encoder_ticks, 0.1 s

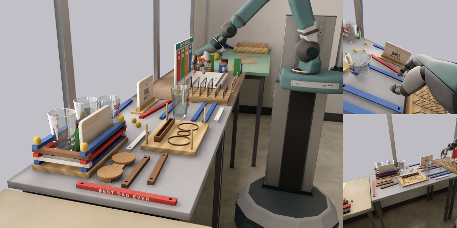R joints 71 13 124 3 30, 258 -481 992, 32 -3 -95, -7 -100 0, 18, tips 15 24 124, 16 70 125, 6 44 74. Torso joints 608. Base. Camera 1813 -96 1312, -90 -30 -32, -32 95 1
2855,2191,3456,2079,2385,18,15,24,124,16,70,125,6,44,74,608,0,0,2048

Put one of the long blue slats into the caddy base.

2838,2234,3468,2024,2385,18,16,24,124,15,70,125,6,44,74,608,0,0,2048
